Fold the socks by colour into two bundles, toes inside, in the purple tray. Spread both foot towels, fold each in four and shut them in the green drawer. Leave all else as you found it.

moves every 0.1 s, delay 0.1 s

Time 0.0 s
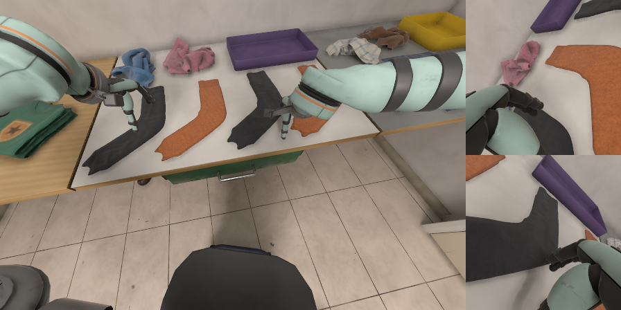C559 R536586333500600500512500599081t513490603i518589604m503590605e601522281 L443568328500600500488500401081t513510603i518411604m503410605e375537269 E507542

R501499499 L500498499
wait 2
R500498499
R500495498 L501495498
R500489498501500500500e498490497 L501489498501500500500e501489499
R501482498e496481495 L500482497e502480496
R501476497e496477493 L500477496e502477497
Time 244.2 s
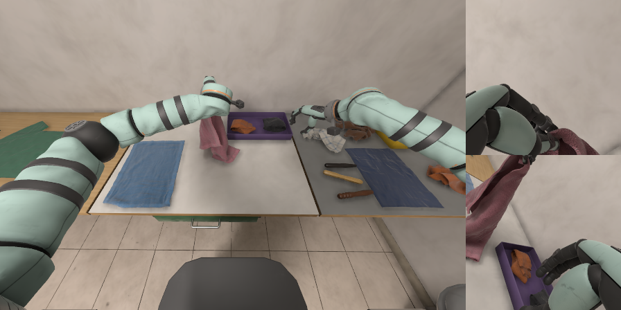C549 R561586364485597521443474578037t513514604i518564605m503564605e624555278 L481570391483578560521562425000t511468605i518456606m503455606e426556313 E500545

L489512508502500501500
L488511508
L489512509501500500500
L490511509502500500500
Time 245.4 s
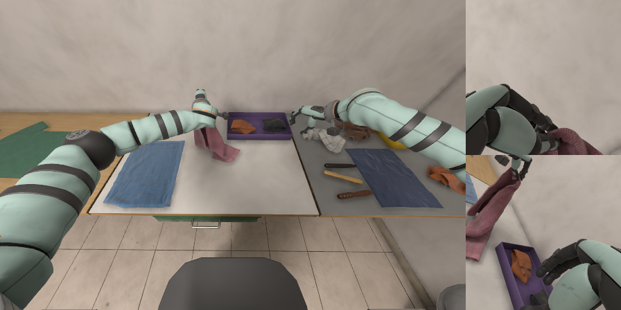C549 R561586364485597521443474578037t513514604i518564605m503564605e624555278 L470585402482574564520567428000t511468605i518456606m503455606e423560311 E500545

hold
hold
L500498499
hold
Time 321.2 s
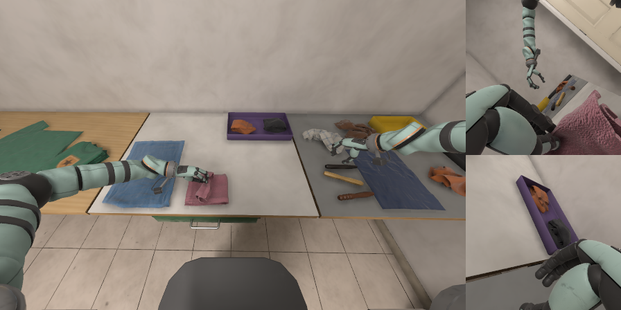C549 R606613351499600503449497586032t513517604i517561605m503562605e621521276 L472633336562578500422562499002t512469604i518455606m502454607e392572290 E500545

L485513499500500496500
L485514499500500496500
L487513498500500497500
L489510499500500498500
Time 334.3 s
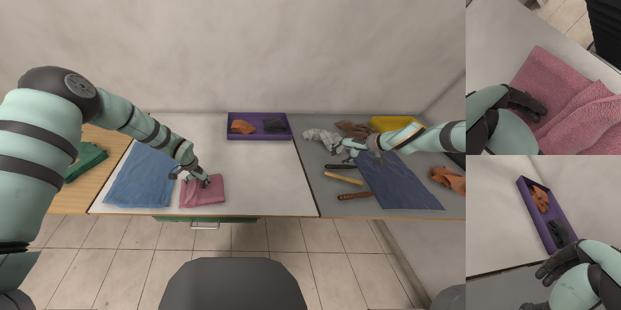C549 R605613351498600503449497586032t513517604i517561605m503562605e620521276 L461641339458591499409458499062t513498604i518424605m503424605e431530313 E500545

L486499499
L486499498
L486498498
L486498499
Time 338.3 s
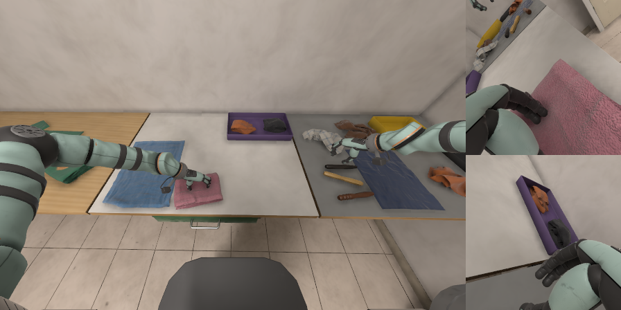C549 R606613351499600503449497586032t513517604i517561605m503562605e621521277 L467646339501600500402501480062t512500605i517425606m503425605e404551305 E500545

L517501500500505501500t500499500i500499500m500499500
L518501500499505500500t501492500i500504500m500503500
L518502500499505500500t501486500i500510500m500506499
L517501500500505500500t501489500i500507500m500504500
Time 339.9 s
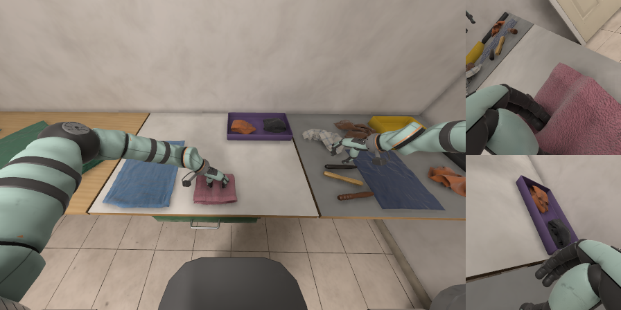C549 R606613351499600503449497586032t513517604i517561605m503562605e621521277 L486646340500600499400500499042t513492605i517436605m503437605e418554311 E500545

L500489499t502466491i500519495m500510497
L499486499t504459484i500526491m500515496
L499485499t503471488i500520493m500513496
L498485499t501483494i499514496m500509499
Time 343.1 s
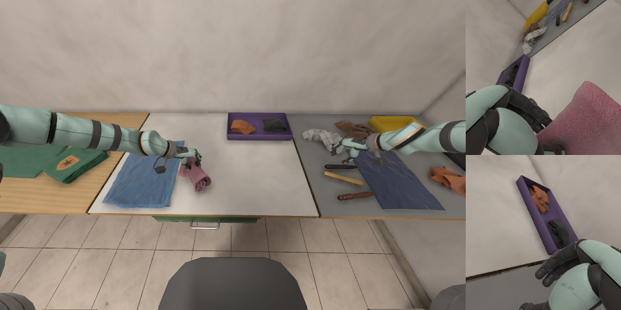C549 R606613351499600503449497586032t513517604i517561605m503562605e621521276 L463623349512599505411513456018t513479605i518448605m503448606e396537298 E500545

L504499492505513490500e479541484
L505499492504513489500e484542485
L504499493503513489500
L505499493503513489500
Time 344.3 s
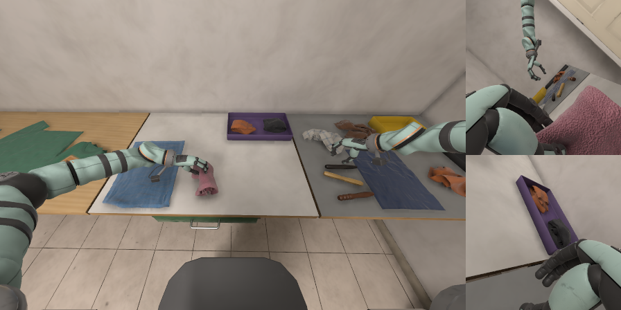C549 R606613351499600503449497586032t513517604i517561605m503562605e621521276 L473626342555583501417555498018t513479605i518448605m503449606e392572290 E500545

L507508497501501495500
hold
L500500499500500500500
hold
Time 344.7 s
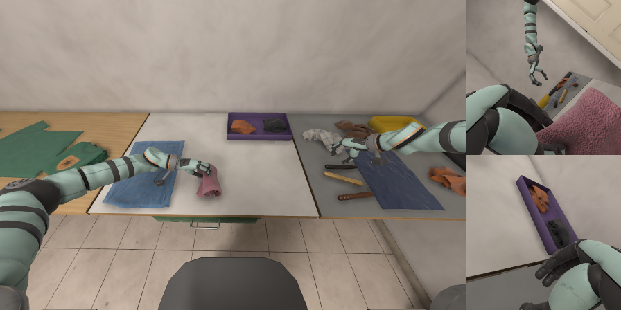C549 R606613351499600503449497586032t513517604i517561605m503562605e621521276 L475628342559581501419559499018t513479605i518448605m503449606e393576290 E500545

hold
hold
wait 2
L503500499
L506502499
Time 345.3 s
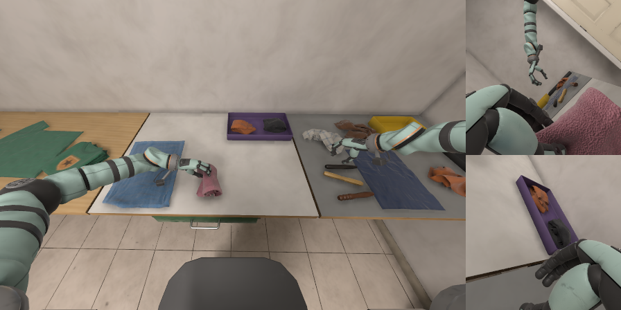C549 R606613351499600503449497586032t513517604i517561605m503562605e621521276 L476628342559581501419559499018t513479605i518448605m503449606e394576290 E500545

L507504499
L508504498
L509504498
L509505499
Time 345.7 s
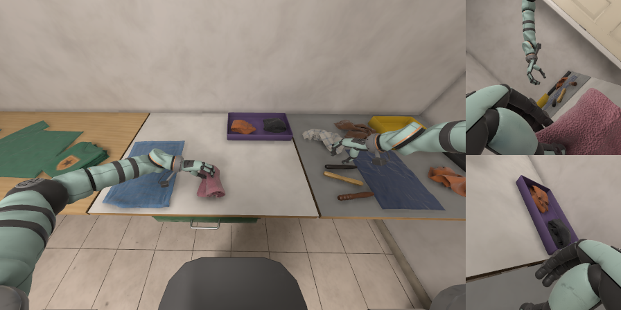C549 R606613351499600503449497586032t513517604i517561605m503562605e621521276 L479631342559581501419559499018t513479605i518448605m503449606e396578291 E500545

L510505499
L510504499
L509503499
L509503499
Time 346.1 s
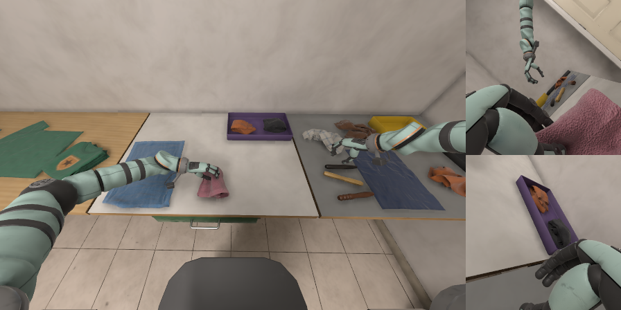C549 R606613351499600503449497586032t513517604i517561605m503562605e621521276 L484633342559581500419559499018t513479605i518448605m503449606e399580292 E500545

L510504499
L511504499
L510503500
L509503500
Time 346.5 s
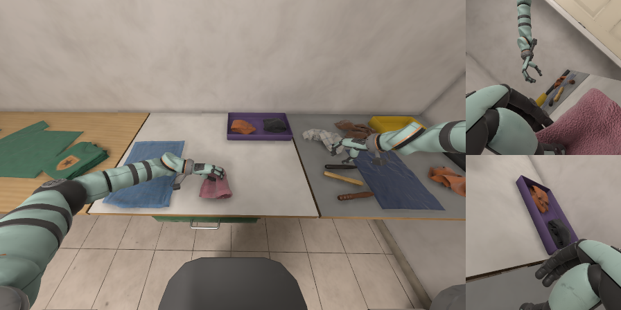C549 R606613351499600503449497586032t513517604i517561605m503562605e621521276 L489636342559581500419559499017t513479605i518448605m503449606e403582294 E500545

L508503499
L507502499
L504500499
hold
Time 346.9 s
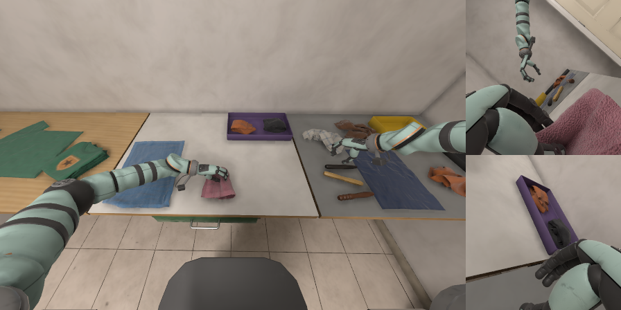C549 R606613351499600503449497586032t513517604i517561605m503562605e621521276 L492637342559581501419559499017t513478605i518448605m503449606e405584295 E500545

hold
L497500499500500502500
L494502499500500505500
L493502499500500507500
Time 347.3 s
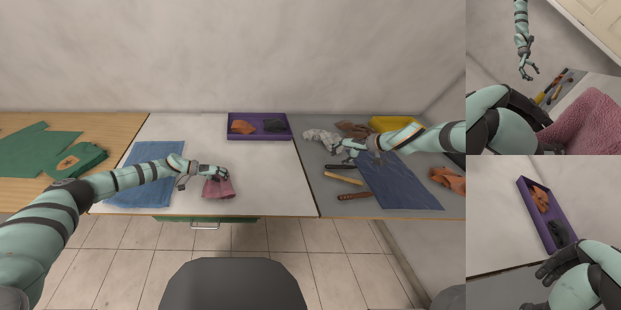C549 R606613351499600503449497586032t513517604i517561605m503562605e621521276 L490638342556583500417556499017t513478605i518448605m503449606e405582295 E500545

L493502499500500507500
L492503498500500508500
L492503499500500509500
L492503499499500511500
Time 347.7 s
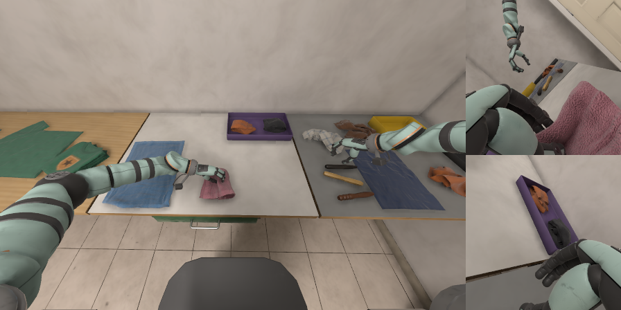C549 R606613351499600503449497586032t513517604i517561605m503562605e621521276 L487640342545589501411545499016t513478605i518448605m503449606e403577297 E500545

L492503498499500513500
L491503499500500514500
L491503499500501515500
L492503499500501515500
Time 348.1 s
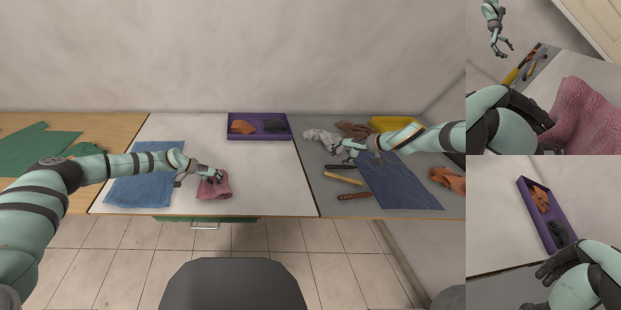C549 R606613351499600503449497586032t513517604i517561605m503562605e621521276 L483642342525597500403525499016t513477605i518449605m504449605e405567302 E500545

L493502499500500512500
L495501499500500507500
hold
L499499499
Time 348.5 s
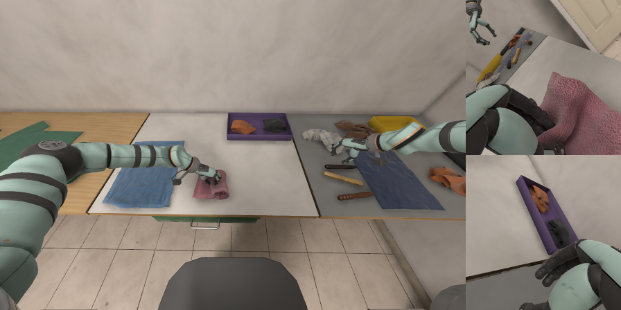C549 R605613351498600503449497586032t513517604i517561605m503562605e620521276 L481643342514599500401514499015t513477605i518449605m504449605e407561305 E500545

hold
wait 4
L499500499500500501500
L499501499500500504500t500502500i500497501m500497501
L500502499500500508500t499513501i500484502m500484502
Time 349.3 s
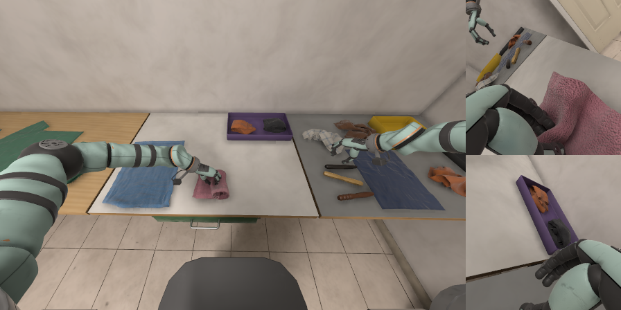C549 R606613351499600503449497586032t513517604i517561605m503562605e621521276 L481644342513599500401513499015t513477605i518449605m504449605e408560306 E500545

L500503499500500509500t500524500i500472501m500475501
L499502499499500508500t500525500i500471500m500472500
L499501499500500505500t500519498i500474497m500475497
Lt500512498i500481496m500481497
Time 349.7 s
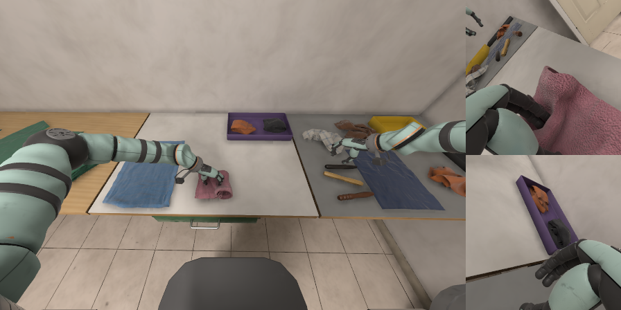C549 R606613351499600503449497586032t513517604i517561605m503562605e621521277 L480644342501600500400501499062t513499606i517425607m504425606e413555309 E500545

L500501499t500508498i500486496m500486497
Lt500503499
Lt500499500i501496499m500496499
Lt500493501i500507502m500504501
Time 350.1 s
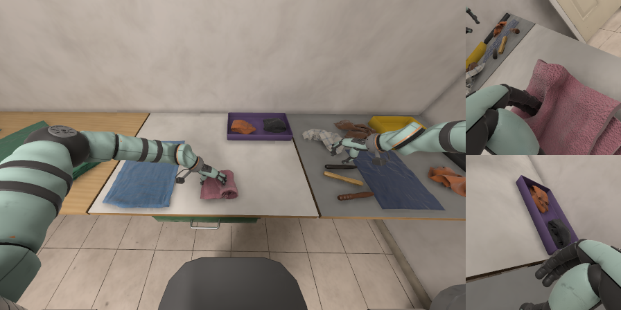C549 R606613351499600503449497586032t513517604i517561605m503562605e621521276 L480645342501600500400501499081t513508604i517409603m504409603e413555309 E500545

Lt500486502i500514503m500509502
Lt500482502i500518503m500512502
Lt500487501i500513502m500509502
Lt500495500i500508501
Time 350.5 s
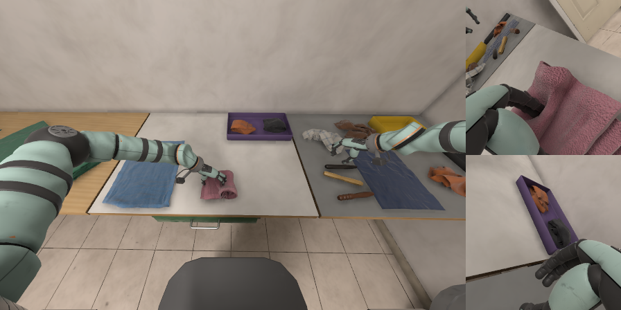C549 R605613351498600503449497586032t513517604i517561605m503562605e620521276 L480645342501600500400501499062t513493606i517420606m504417605e413555309 E500545

Lt500502499i500503500
L498501499t500494498i500512499m500512500
Lt500495499
Lt500496500i500509500m500510500
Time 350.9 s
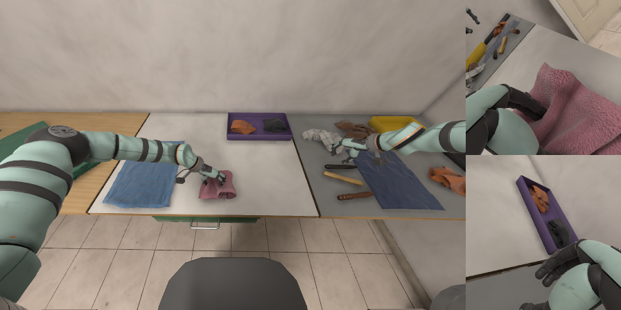C549 R605613351498600503449497586032t513517604i517561605m503562605e620521277 L480645342501600500400501499051t513489605i517427606m504424605e413555309 E500545

Li500503500m500504500
Lt500501500i500502500m500502500
hold
hold
Lm500502500
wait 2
R493499499500498500500t500496500i500504500m500504500e501504501 L499498499
R486499498499496500500e501506502 L499495499
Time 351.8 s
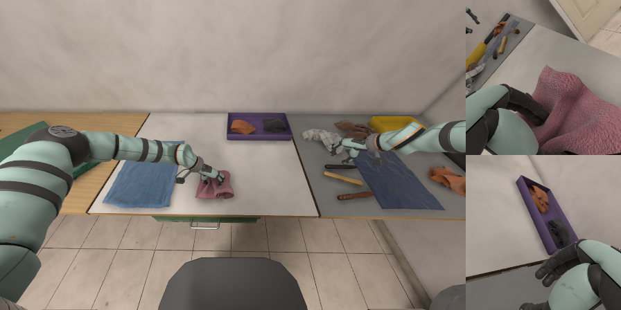C549 R605613351498600503449497586032t513517604i517562605m503562605e621521276 L480645342501600500400501499044t513487605i517432605m504429605e413555309 E500545

R483500497499495499500e499503503 L498493499
R482499498499494499500e498503505 L499491499
R480499498499493500500 L499489499
R479500497499493500500 L499489499m500501500
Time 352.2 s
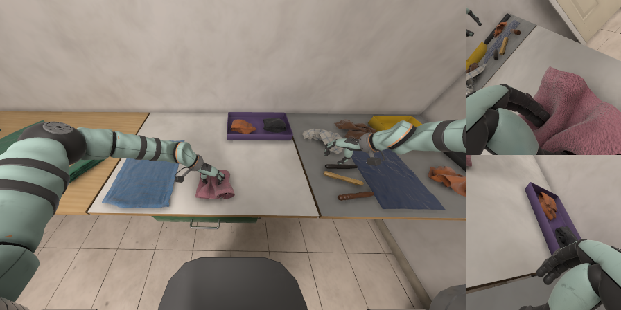C549 R598613350499600501442499581039t513514604i517565605m503565605e620522277 L480641342500600500400500499043t513487605i517433605m504431605e412552309 E500545

R477501496500493499500e496503508 L499489499
R476500497500492499500e497504507 L500489499
R474500497499492500500 L500489499t500503500i500497500m500499500
R473501496500492500500 L499489499t500509500i500492500m500493500
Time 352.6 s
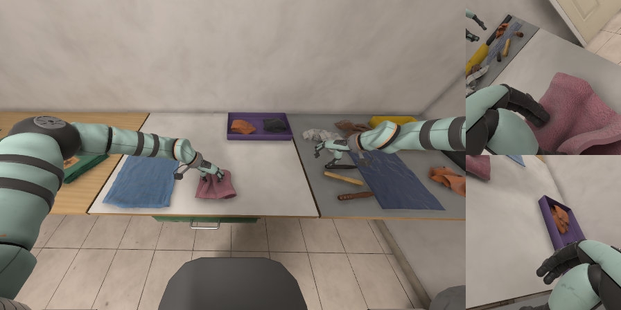C549 R588614350500600500433500574039t513513604i517565605m503566605e618523281 L480637342500600500400500499042t513487605i517433605m504431605e412548309 E500545

R469502496500490500500 L496489499499499500500t500514500i500486500m500488500
R464504495500488500500 L493489498t500515500i500486500m500487500
R459505494500487500500 L489490497500499500500
R455506493500486500500 L485489497500498500500
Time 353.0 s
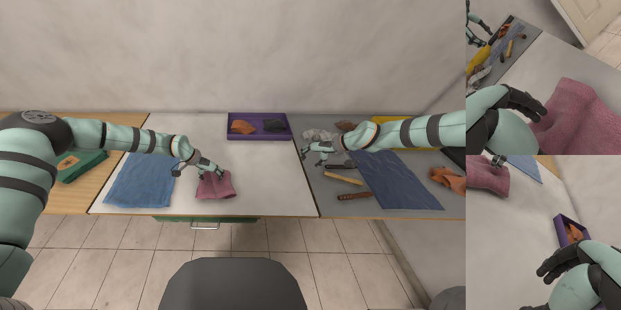C549 R574617348500600500422500562039t513513604i517565605m503566605e614524287 L478633342500600499400500498070t513502605i517419605m504420605e409545307 E500545

R451507493500485500500 L481488498500497500500t500501500
R450507493500485500500 L480489497500497500500
R451507492500485501500 L480490497500497500500
R454508492500485501500 L480490497500497500500
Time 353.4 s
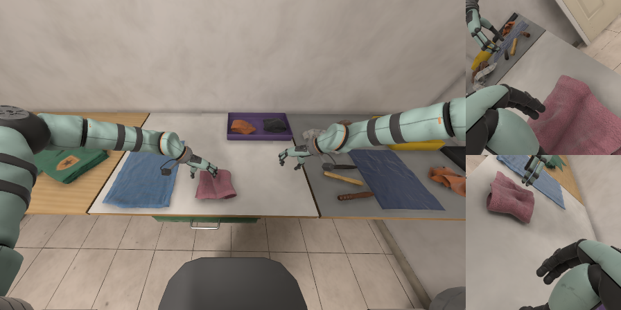C549 R552620346500600500409501542039t513513604i517565605m503566605e604526297 L471629341500600500400500494075t513504605i517417605m504417605e402540303 E500545

R459506494500487500500 L482490497500498500500
R467505495501489500500 L486492498500498500500
R481502496 L493495499
hold
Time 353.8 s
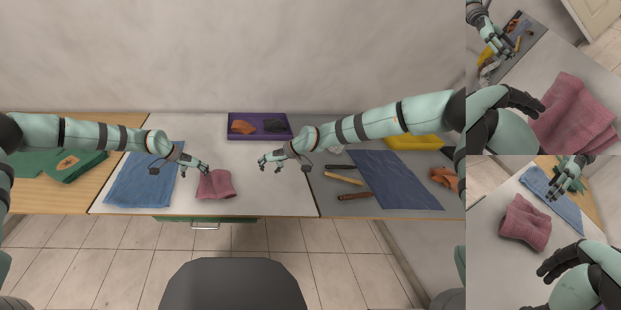C549 R536624343501600500403500525039t513513604i517565605m503566605e596529303 L464626341500600500401500490075t513504605i517417605m504417605e398538300 E500545

R500498499500500501500 L501498499
R501499499
R501499499500500500500
hold
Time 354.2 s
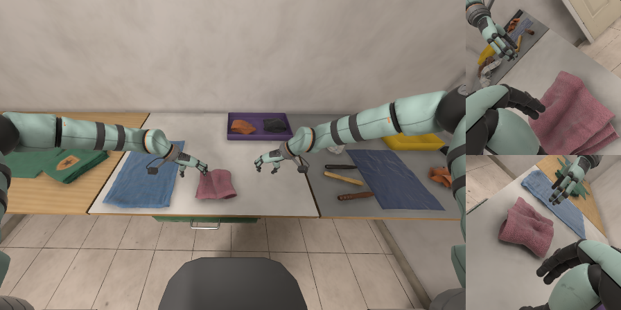C549 R535624343500600500403500525039t513513604i517565605m503566605e596529303 L463625341500600500401500490075t513504605i517417605m504417605e398538300 E500545

B501505500
B502514500
B503524500
B504533500
